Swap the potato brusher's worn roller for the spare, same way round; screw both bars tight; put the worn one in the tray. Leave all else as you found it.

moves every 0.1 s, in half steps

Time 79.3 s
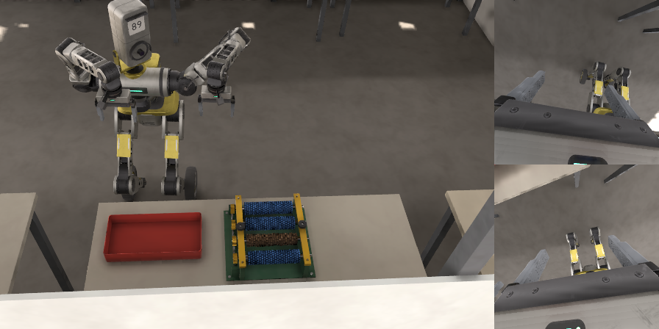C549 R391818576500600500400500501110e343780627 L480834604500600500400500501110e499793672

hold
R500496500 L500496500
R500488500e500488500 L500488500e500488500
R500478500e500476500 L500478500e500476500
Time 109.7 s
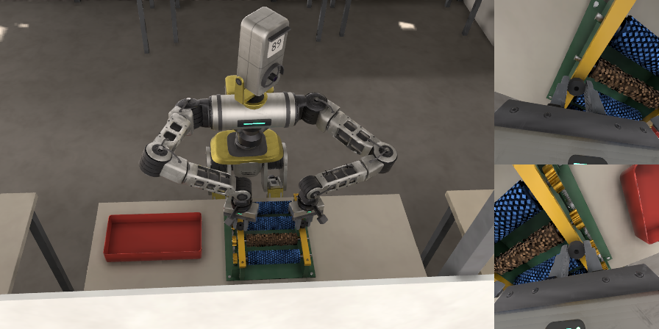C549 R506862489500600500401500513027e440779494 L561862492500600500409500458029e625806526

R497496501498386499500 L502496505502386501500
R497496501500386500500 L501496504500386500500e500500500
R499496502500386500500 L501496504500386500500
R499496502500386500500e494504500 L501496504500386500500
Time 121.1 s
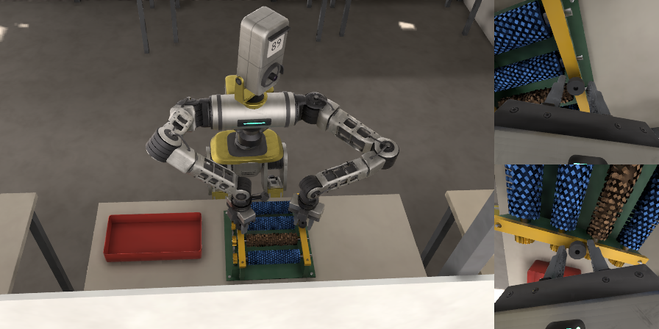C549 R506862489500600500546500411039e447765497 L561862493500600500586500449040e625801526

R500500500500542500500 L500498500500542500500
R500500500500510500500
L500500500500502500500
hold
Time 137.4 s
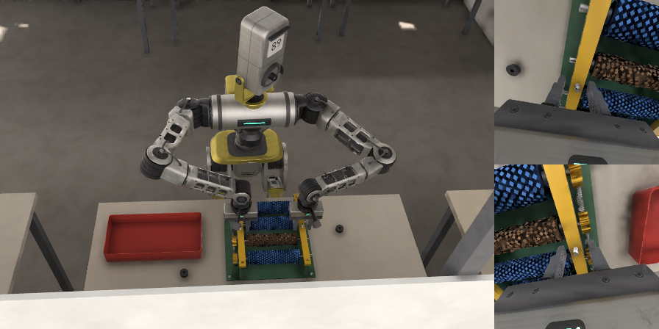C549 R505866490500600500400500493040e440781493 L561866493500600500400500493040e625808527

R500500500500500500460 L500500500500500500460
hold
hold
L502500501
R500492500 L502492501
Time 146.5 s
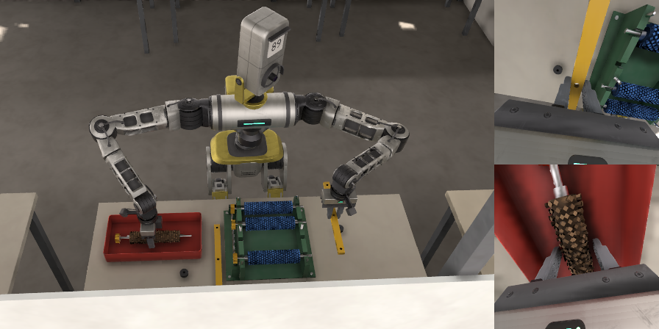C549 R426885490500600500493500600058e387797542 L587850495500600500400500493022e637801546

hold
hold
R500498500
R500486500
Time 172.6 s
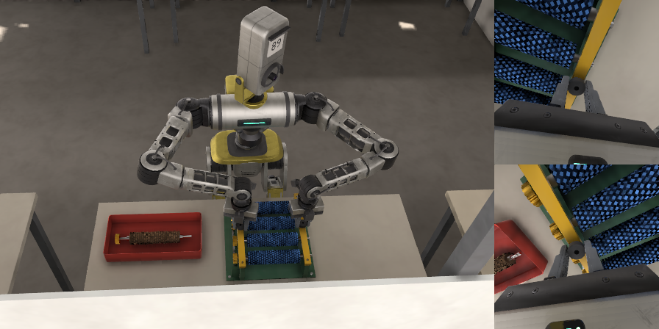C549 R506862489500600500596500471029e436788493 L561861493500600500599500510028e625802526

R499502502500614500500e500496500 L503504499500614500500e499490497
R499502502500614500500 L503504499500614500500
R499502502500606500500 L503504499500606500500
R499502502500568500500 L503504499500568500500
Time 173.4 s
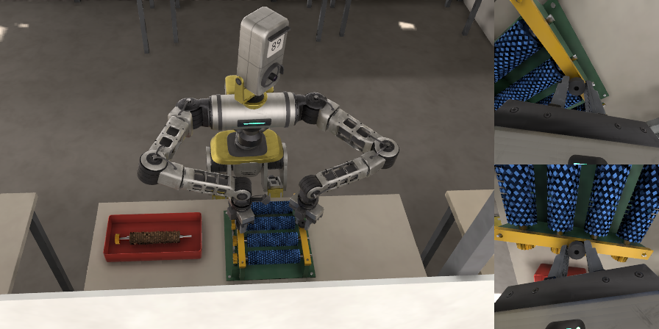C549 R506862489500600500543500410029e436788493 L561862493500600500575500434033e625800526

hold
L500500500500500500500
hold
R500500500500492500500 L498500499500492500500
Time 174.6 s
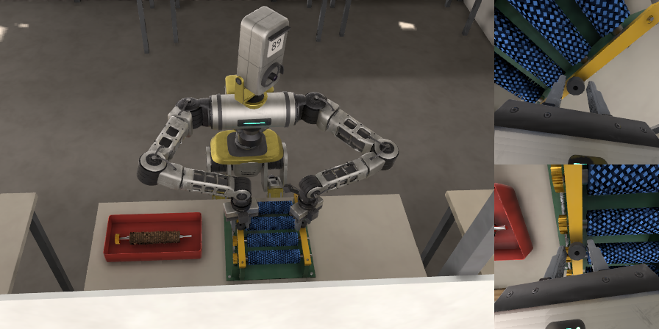C549 R506862489500600500594500535039e436789493 L561862493500600500573500568039e625802526

R500500500500388500500 L500500500500386500500e500502500
R500500500500386500500 L500500500500386500500
R500500500500386500500 L500500500500388500500
R500500500500388500500 L500500500500388500500
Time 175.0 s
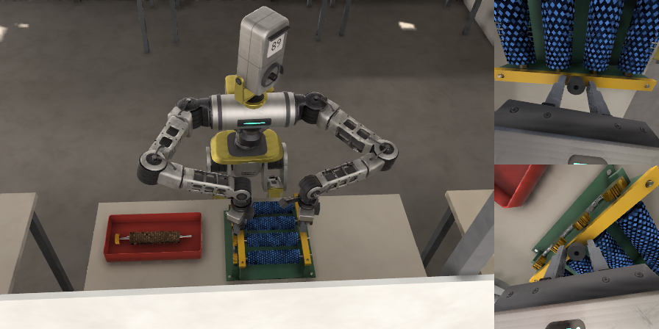C549 R506862489500600500537500593039e436788493 L561862493500600500498500600039e625804526

R500500500500388500500 L500500500500386500500e500502500
R500500500500386500500 L500500500500386500500
R500500500500386500500 L500500500500388500500
R500500500500388500500 L500500500500388500500
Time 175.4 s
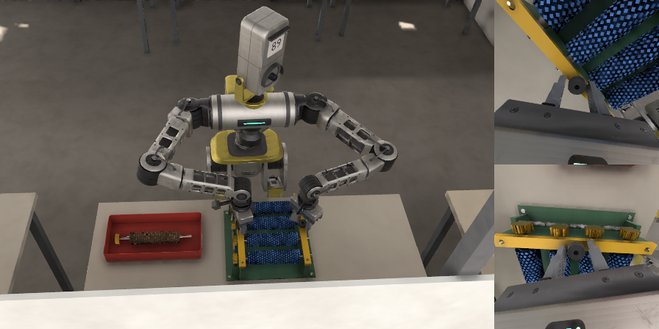C549 R506862489500600500456500590039e436789493 L561862493500600500425500566039e625805526

R500500500500388500500e500498500 L500500500500388500500
R500500500500388500500 L500500500500386500500
R500500500500386500500 L500500500500386500500e500502500
R500500500500386500500 L500500500500388500500
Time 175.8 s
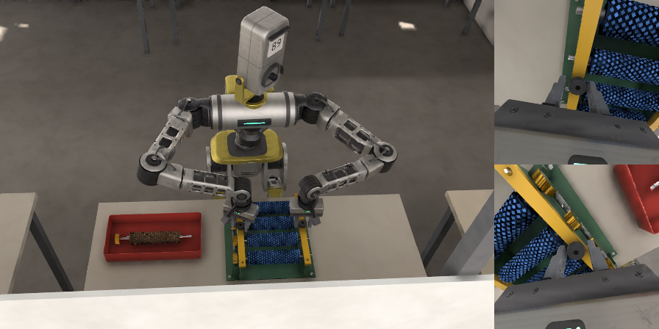C549 R506862489500600500404500527039e436789493 L561862493501600500401501488039e625806526

R498498499500388500500e502494501 L500498500499388502500
R500500500500388500500 L500500500499386502500
R500500500500386500500 L500500500500386500500e498504499
R500500500500386500500 L500500500500388500500
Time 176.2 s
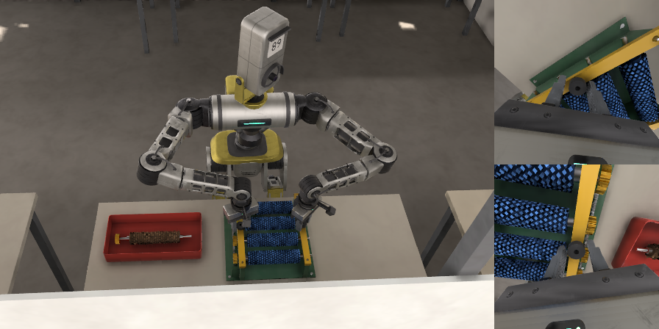C549 R506862489500600500415500447039e436789493 L561862493500600500442500418039e625808527

R500500500500388500500 L500500500500388500500
R500500500500396500500 L500500500500394500500
R501500498500434500500 L500500500500434500500
R500500500500474500500 L500500500500476500500
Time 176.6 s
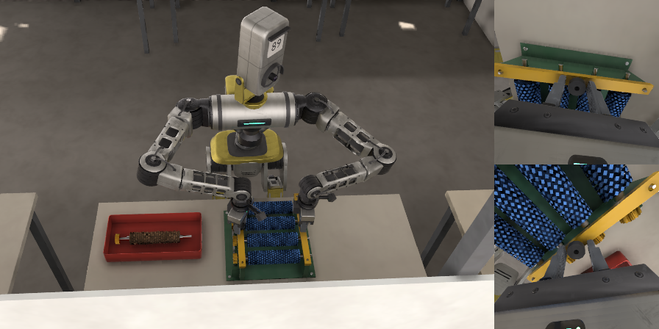C549 R505862489500600500460500408039e435790493 L561862493500600500499500400039e625809527

R500500500
L500500500500500500500
R500500500500502500461 L500500500500500500461
hold
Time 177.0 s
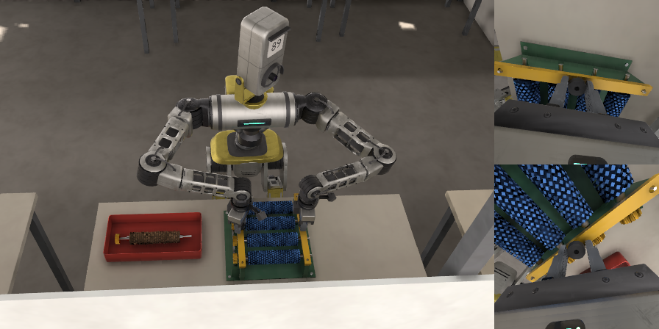C549 R505862489500600501461500408029e435790493 L561862493500600500500500400029e625809527

hold
hold
R500500500500508500500 L499500502500508500500
R500500500500546500500e502494501 L499500502500546500500e499490497
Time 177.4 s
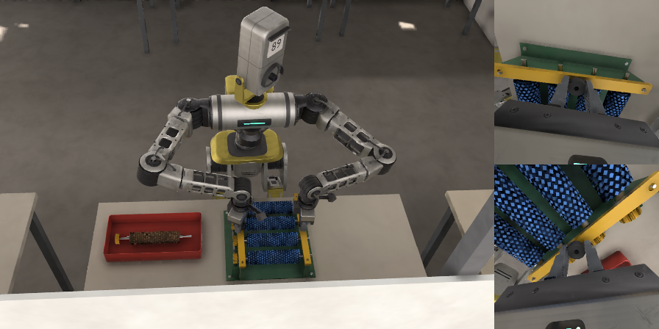C549 R505862489500600501455500411028e435790493 L561862493500600500494500400029e625809527

R500500500500588500500 L499500502500588500500
R500500500500608500500 L499500502500610500500
R500500500500612500500 L501500503500614500500
R500500500500614500500 L501500503500616500500
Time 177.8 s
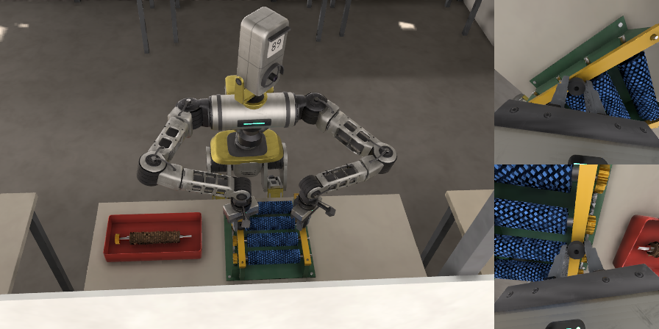C549 R506862490500600500405500469028e435789493 L561862493500600500425500434029e625808527

R498500499500614500500e502494501 L501500503500616500500e499486497
R498500499499614502500 L501500503500614500500
R498500499499614502500 L501500504500614500500
R498500499500612500500 L502500505501614498500
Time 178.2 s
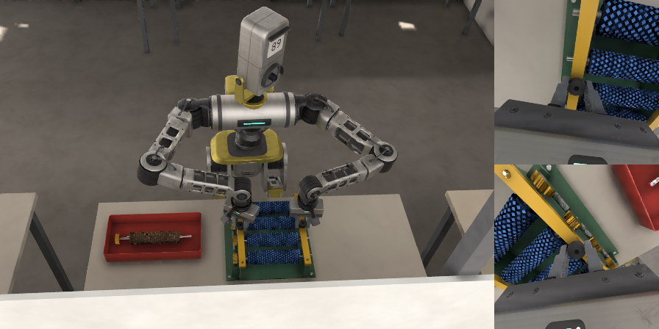C549 R506862489500600500413500550028e436789493 L561862493500600500401500511029e625806526

R496500499500612500500 L503500503501614498500
R496500499500614500500e502496501 L503500503501614498500
R496500499500614500500 L505500504501614498500
R496500501500614500500 L505500504501616498500e504488501
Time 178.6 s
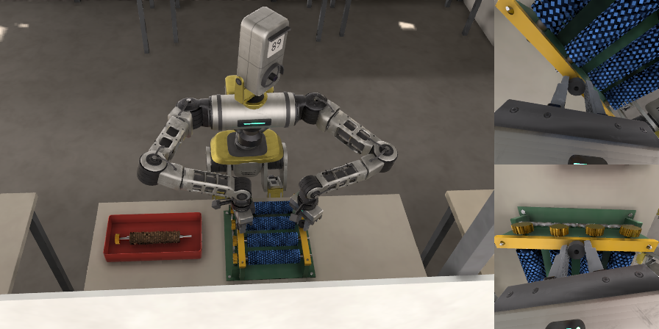C549 R506862489501600500478500598028e436788493 L560862493499600500441500581029e625805526

R496500501502614501500 L505500504501616498500
R496500501502614501500 L506500502501614498500
R496500501501614503500e500496500 L506500502501614498500
R496500501501612503500 L506500502499614497500
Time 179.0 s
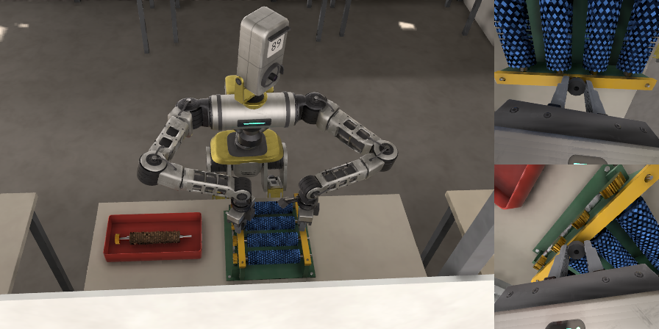C549 R506862489501600500558500581028e436789493 L560862493500600500521500598029e625804526

R497500503502612501500 L506500502498614499500
R497500503502614501500 L506500500500614500500e500490500
R497500503502614501500 L504500499498614499500
R497500503502614501500e502492501 L504500499498614499500
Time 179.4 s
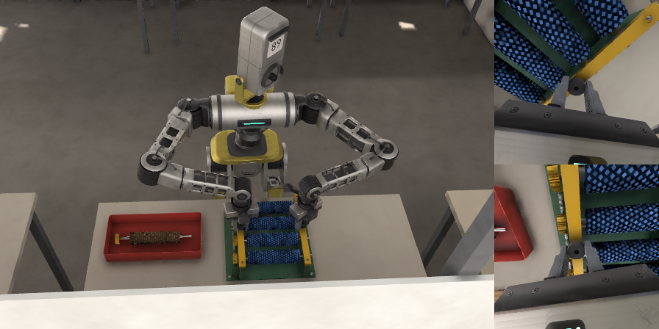C549 R506862489500600499599500512028e436789493 L560862493500600500587500550029e625802526

R497500503502612501500 L504500499498614499500
R499500504503612499500 L504500499500614500500
R499500504501614498500 L503500499500614500500e502490501
R499500504500614500500 L503500499500614500500
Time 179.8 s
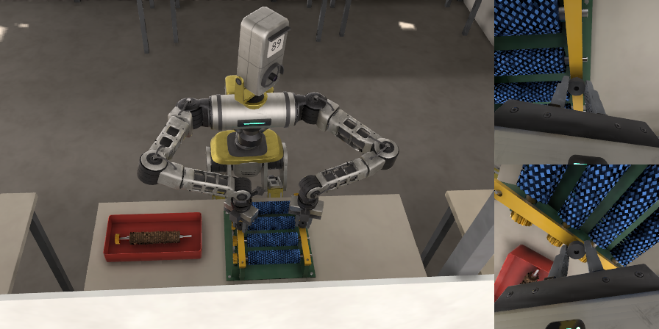C549 R506862489500600500575500434028e436788493 L561862493500600500595500469029e625801526

R499500502500606500500 L503500499500606500500
R499500502501566498500 L503500499500568500500
R499500502500524500500
R499500502500504500500
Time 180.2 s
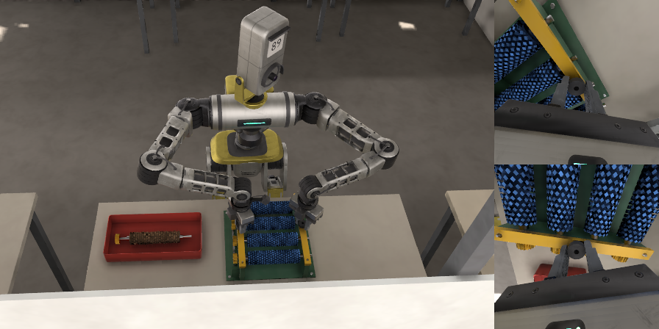C549 R505862489500600500543500410028e436788493 L561862493500600500575500434029e625801526

hold
R499500502500500500510 L500500500500500500511
hold
hold
hold
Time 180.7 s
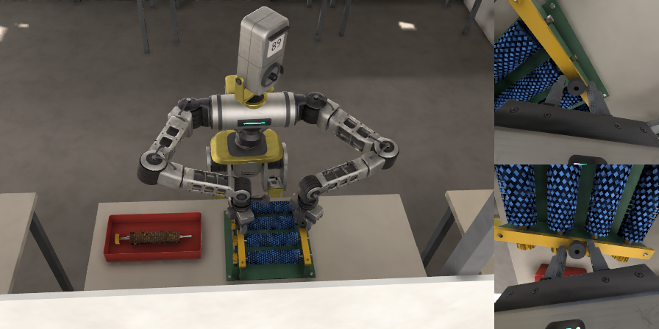C549 R505862489500600500543500410038e436788493 L561862493500600500575500434040e625801526

R500500500500492500500 L500502500500492500500
R500500500500452500500 L500500500500452500500
R500500500500410500500 L500500500500412500500e500500500
R500500500500392500500 L500500500500392500500
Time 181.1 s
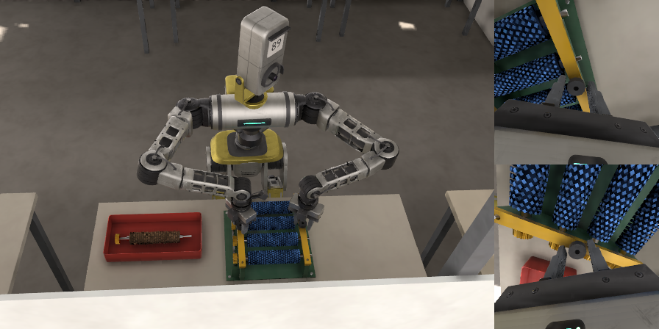C549 R505862489500600500571500429038e436788493 L561862493500600500592500462040e625801526

R500500500500388500500e502494501 L500500500500388500500
R500500500500388500500 L500500500500386500500
R502500501500386500500 L500500500500386500500e498502499
R500500500500386500500 L500500500500388500500
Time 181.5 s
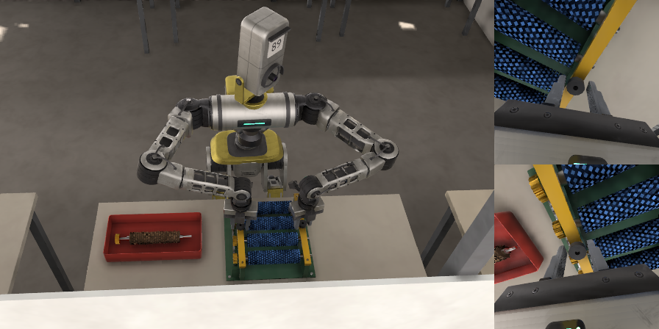C549 R505862489500600500600500504038e436788493 L561862493500600500590500543040e625802526

R501500498500388500500 L500500500500388500500
R500500500500388500500 L500500500500386500500
R500500500500386500500 L500500500500386500500
R500500500500386500500 L500500500501388498500e499498497
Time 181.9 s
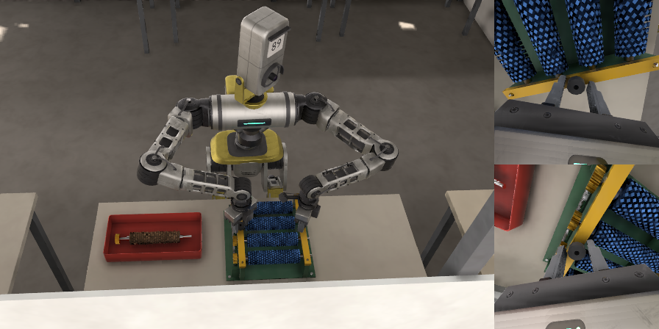C549 R506862489500600500564500577038e436789493 L561862493500600500529500596040e625804526

R500500500500388500500e500498500 L500500500501388498500
R500500500500388500500 L500500500500386500500
R500500500500386500500 L500500500500386500500
R500500500500386500500 L500500500500388500500
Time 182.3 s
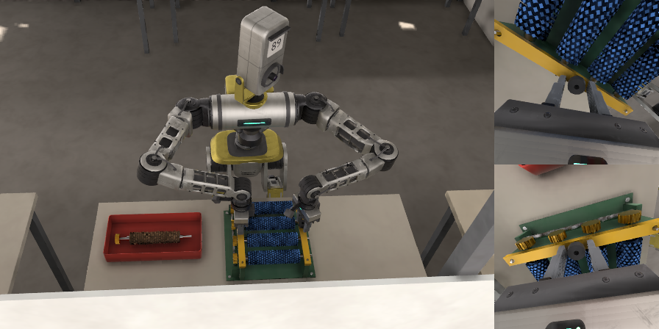C549 R506862489500600500485500599038e436789493 L561862493500600500448500585040e625804526

R500500500500388500500e500498500 L500500500500388500500
R500500500500388500500 L500500500500386500500
R500500500500388500500 L500500500500386500500
R500500500500388500500 L500500500500388500500e500502500
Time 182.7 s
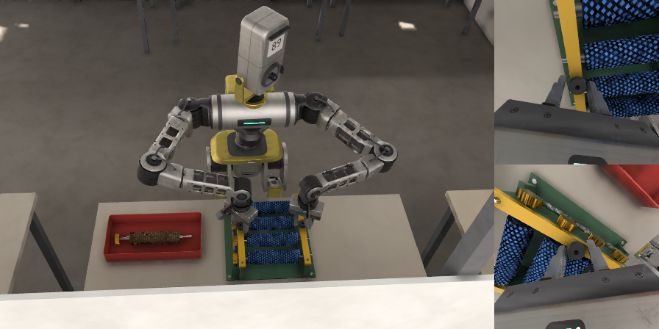C549 R506862489500600500423500564038e436789493 L561862493500600500404500529040e625806527

R500500500500386500500e500498500 L500500500500388500500
R500498500500386500500 L500498500500388500500
R500500500500388500500 L500500500500386500500
R500500500500388500500 L500500500500386500500
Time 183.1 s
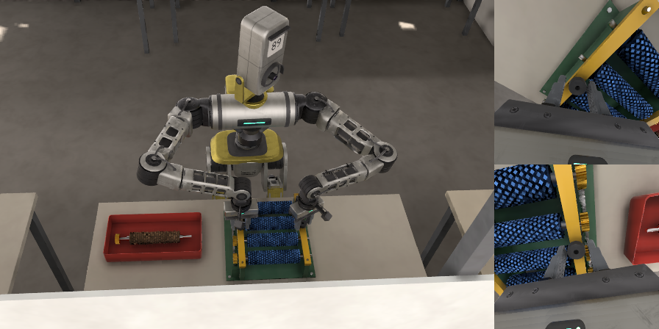C549 R506862489500600500401500486038e435789493 L561862493500600500414500449040e625807527

R500500500500386500500e502494501 L500500500500388500500
R500500500500386500500 L500500500500388500500
R500500500500394500500 L500500500500394500500e498502499
R500500500500434500500 L500500500500434500500
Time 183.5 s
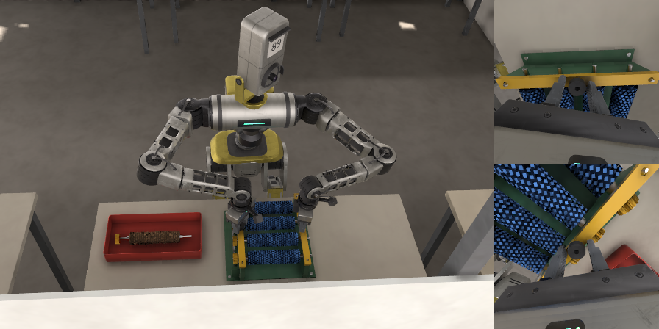C549 R506862489500600500451500413038e436789493 L561862493500600500489500401040e625809527

R500500500499476502500 L500500500498476499500
hold
R500500500500500500500 L500500500500500500500
hold
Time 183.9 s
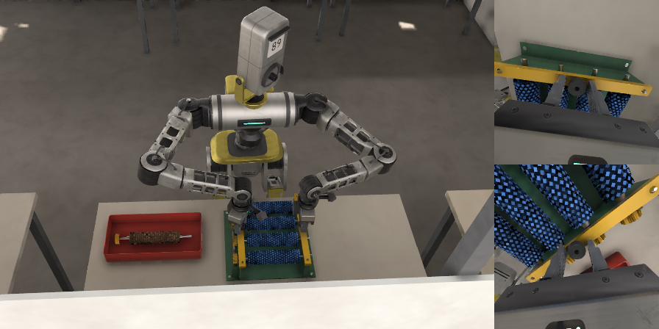C549 R506862489500600500461500408038e436789493 L561862493500600500500500400040e625809527

R500500500500500500461 L500500500500500500461
R500500500
hold
hold
